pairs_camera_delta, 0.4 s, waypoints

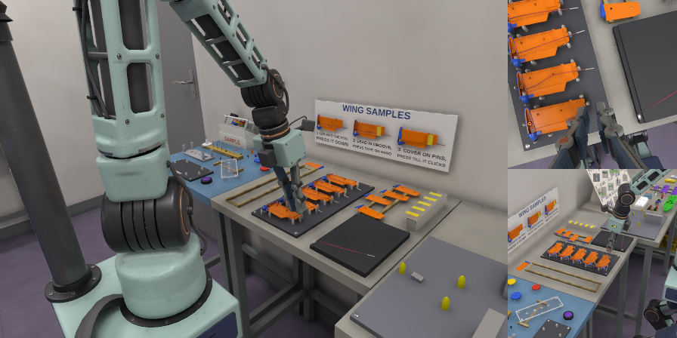R 99 80 746, 30 85 44, 65 17 -75, 13. Base. Camera 423, -7 -92 -38

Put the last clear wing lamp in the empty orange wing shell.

position x=+32 y=+32 z=-61 rotation rx=-1.5 ry=-0.1 rz=-1.1 | base forward=+0 left=+0 turn_left=+0.0
